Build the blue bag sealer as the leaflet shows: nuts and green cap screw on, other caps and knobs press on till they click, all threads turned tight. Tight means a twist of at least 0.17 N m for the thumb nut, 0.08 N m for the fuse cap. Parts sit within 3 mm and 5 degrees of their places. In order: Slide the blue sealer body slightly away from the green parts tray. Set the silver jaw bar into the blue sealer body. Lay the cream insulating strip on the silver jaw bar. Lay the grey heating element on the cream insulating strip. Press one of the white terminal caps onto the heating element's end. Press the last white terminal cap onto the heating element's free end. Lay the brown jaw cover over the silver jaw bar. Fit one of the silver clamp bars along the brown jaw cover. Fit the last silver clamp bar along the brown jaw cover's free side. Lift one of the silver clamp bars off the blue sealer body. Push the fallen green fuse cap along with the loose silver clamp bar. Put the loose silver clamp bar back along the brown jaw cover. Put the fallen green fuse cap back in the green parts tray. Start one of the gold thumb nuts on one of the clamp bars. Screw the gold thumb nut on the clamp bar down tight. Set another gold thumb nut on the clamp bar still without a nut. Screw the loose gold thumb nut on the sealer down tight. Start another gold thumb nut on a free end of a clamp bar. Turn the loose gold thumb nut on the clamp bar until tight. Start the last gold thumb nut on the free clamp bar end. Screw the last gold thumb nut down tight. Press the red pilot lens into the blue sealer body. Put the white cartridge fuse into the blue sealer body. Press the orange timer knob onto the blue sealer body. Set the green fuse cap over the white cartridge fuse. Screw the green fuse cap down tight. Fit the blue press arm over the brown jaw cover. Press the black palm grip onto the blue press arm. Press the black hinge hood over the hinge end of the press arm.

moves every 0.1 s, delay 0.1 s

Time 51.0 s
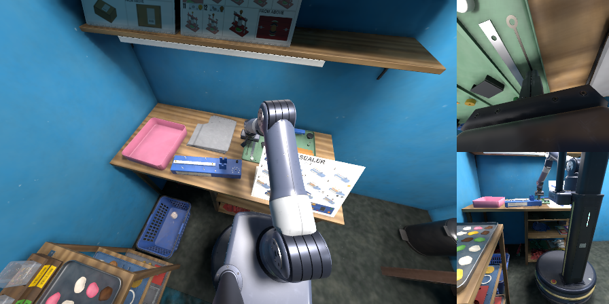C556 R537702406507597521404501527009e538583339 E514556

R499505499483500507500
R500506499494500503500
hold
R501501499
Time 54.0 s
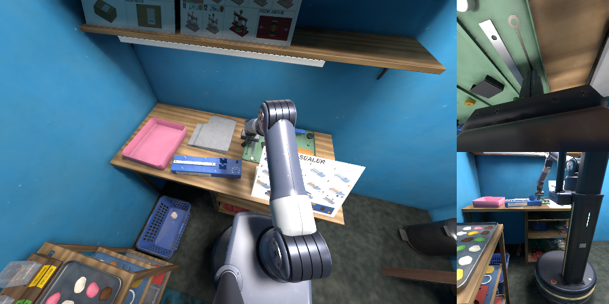C556 R536702406508596527403501526001e536580337 E514556

R501503498473501507500
R500504499477500507500
R500506499
R500504499
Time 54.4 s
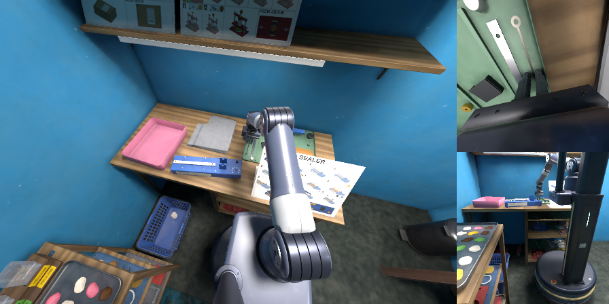C556 R536704406500600499404500527013e539592341 E514556

R500501499
hold
hold
R500501499500500500497
hold
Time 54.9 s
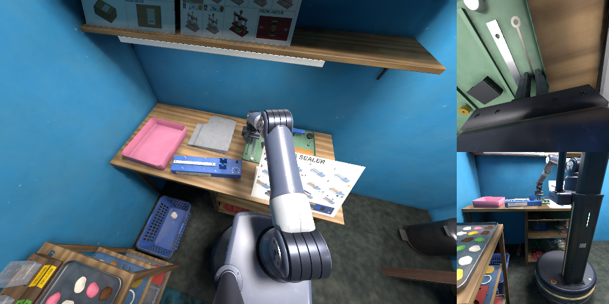C556 R536705406500600499404500527013e539592341 E514556

R501501499500500500497
hold
R501501498500500500497
hold
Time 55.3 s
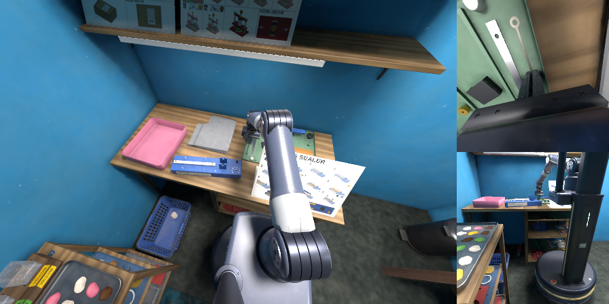C556 R536705406500600499404500527004e540592341 E514556

hold
R501501499500500500508
hold
hold
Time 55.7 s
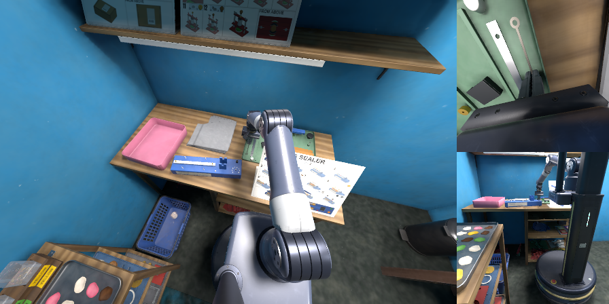C556 R536705406500600499404500527003e540592341 E514556

hold
hold
R501501499508500498500
R501500499516500495500
R500500498519500494500
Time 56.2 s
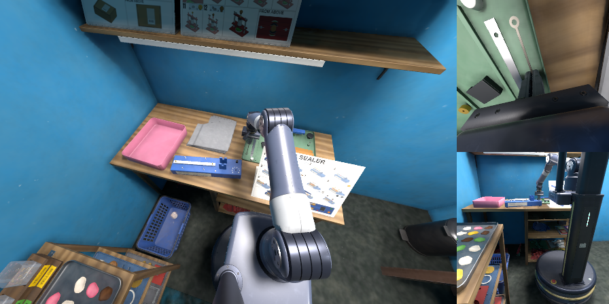C556 R537704406503599510404501527004e538587340 E514556

R500499498519500495500
R500499498512500497500
R500498498
R500495499
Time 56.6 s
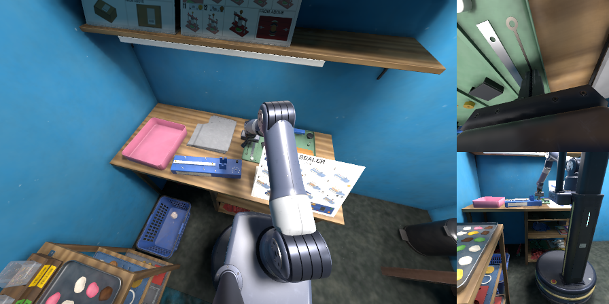C556 R536704406508596527404501527003e536581338 E514556

R500493499
R500498498
hold
hold
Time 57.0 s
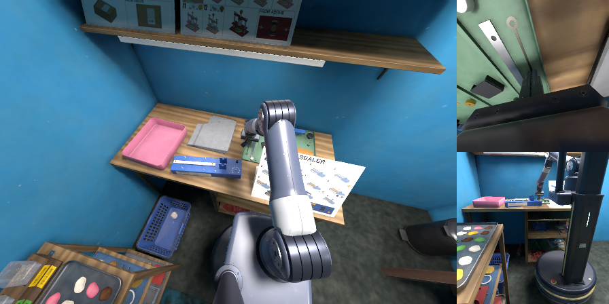C556 R536702406508596527404501527001e536580337 E514556

hold
R501501499486500504511
R501503498473500508500
R500504499478499508500
R500506499490499504500
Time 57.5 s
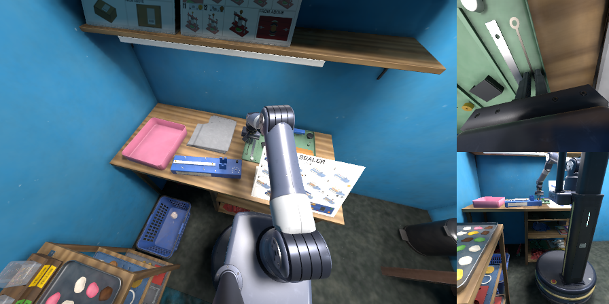C556 R536704406500600501404500526012e539590340 E514556

R500504499
hold
R501501499
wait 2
R501499499
R501496500
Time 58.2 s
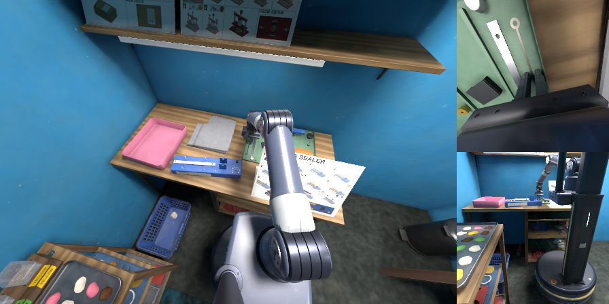C556 R536705406499600498403500526012e540592341 E514556

R504495508
R506496518
R505500515500500499500
R503502505
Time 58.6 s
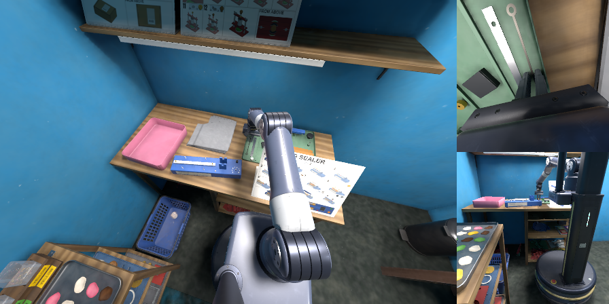C556 R538704411500600498403500526012e541597342 E514556

R501502500
R501502499
hold
R500501499
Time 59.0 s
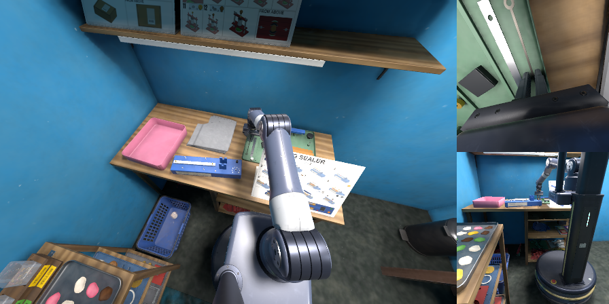C556 R538705412500600498403501526012e541598343 E514556

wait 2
R500501499500501500497
hold
R501501499500500500497
hold
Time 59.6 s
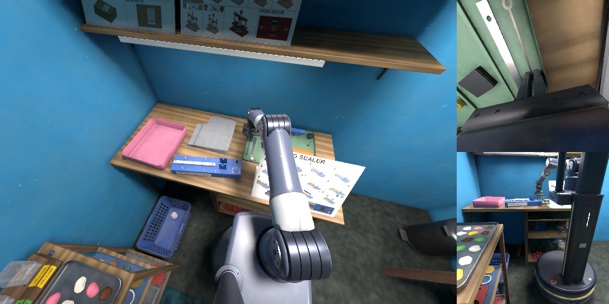C556 R538705412500600498404500527008e541598343 E514556

hold
R501501498
hold
hold
R501500498508500498500
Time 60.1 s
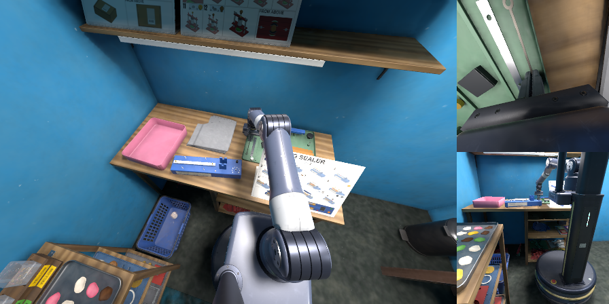C556 R538705412500600499404500526003e541598343 E514556

R501500499516500496500
R500499498519500495500
R500499498518500495500
R500499498511500497500
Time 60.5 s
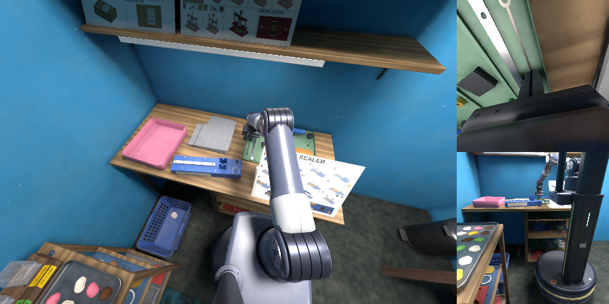C556 R538704412506598520404500527003e538586340 E514556

R500498498
R500495499
R500492499
hold
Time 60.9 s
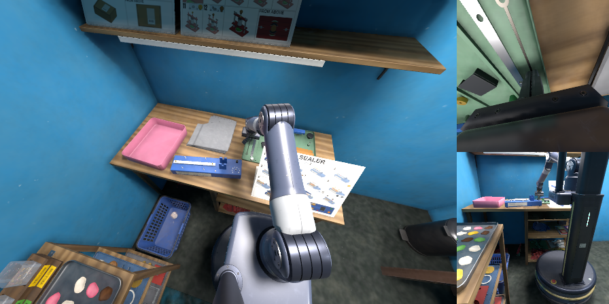C556 R538703412508596526404500527000e538584339 E514556

hold
hold
hold
R501501499488500503512
R501503499475500506500
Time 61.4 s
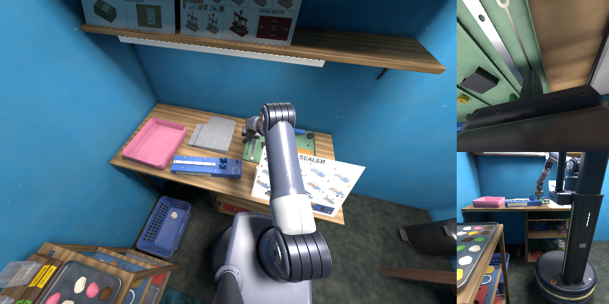C556 R538702411507597524404501527000e538586339 E514556

R500504499477500507500
R499505498489500504500
R501505498
hold
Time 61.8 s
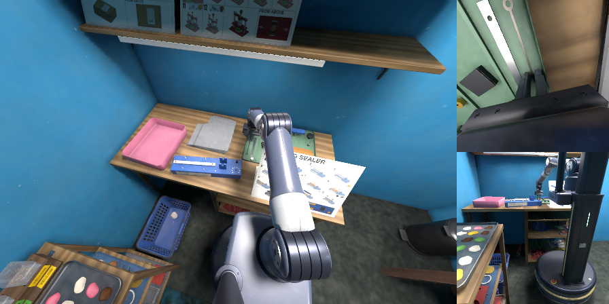C556 R538705411500600499404500527012e540598342 E514556

hold
R501501499500500500497
R501500499
hold
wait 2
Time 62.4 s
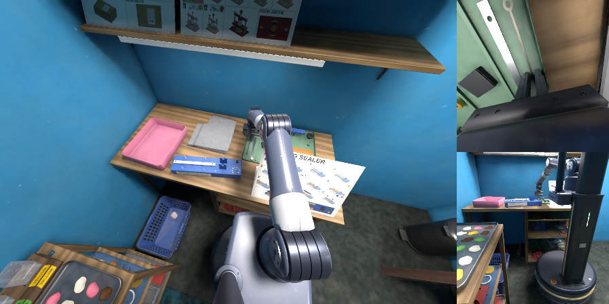C556 R538705412500600499404500527012e541598343 E514556

hold
R501500499500500500497
hold
hold
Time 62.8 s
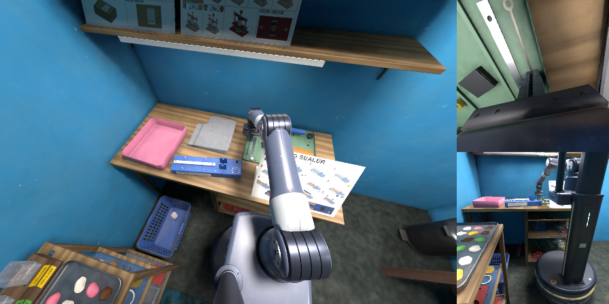C556 R538705412500600498404500526004e541598343 E514556

hold
hold
R500500499501500500496
hold
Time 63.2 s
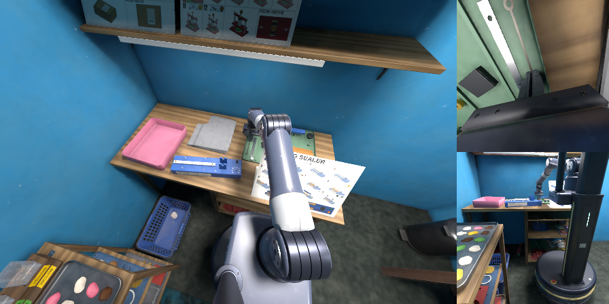C556 R538705412500600499404500527003e541598342 E514556

R501500499500500500500
R501500499500500500509
R501500499502500499500
R500499499506500498500
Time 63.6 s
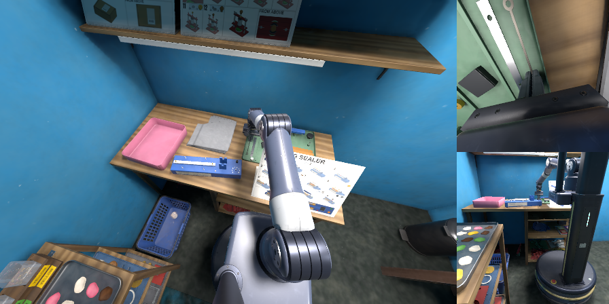C556 R538705412500600500404500526004e540597342 E514556

R500499499509500498500
R500499499510500498500
R501499499510500498500
R500499499510500497500
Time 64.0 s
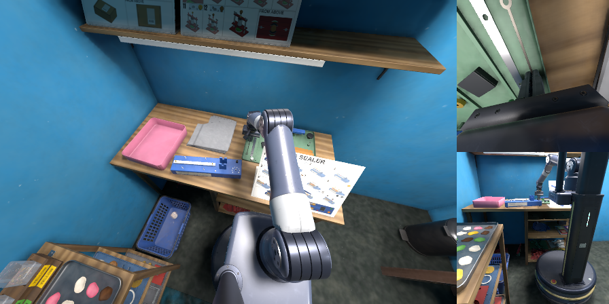C556 R538704412504599514404500526004e539589341 E514556

R500499499509500497500
R500499499509500498509
R501499499508500498500
R501499499
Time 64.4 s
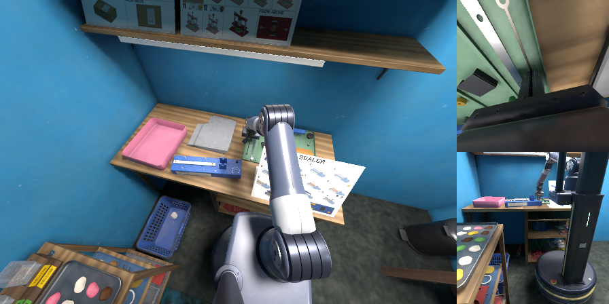C556 R538704412507596527404500526004e538585339 E514556

R501497499
R501494499
R500493499
R500495499
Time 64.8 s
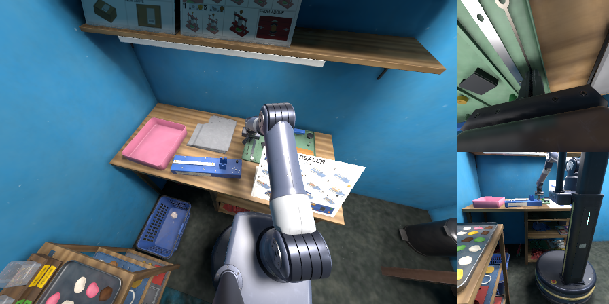C556 R538702411508596527404500526004e538583339 E514556

hold
hold
hold
R498486497500502500500
R492473493500506500500
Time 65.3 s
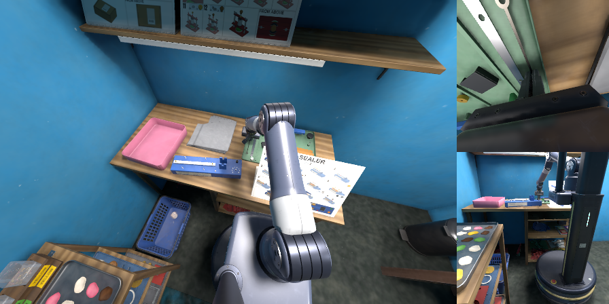C556 R538700411508596527404500528004e537582338 E514556

R477471484500513500500
R461477474500519500500
R450480467500524500500
R446481464499526501500
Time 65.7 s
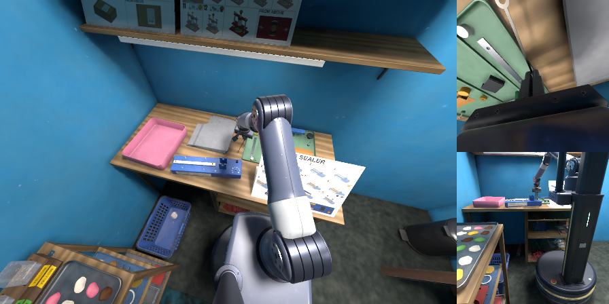C556 R523690402515596524414500551004e526571331 E514556

R444481463499527501500
R444481462500527501500
R445481462500527501500
R444481461499528501500
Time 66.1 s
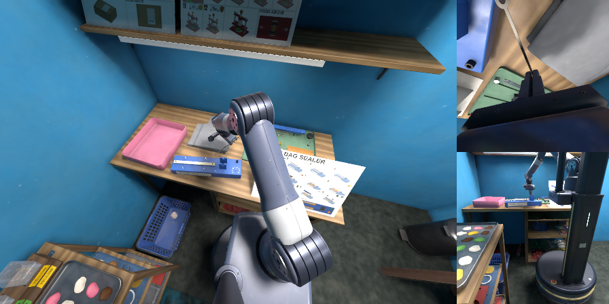C556 R499682386523596517441500581004e511565323 E514556

R443480462499528501500
R444481463500527501500
R445482463500526501500
R448485464500525501500
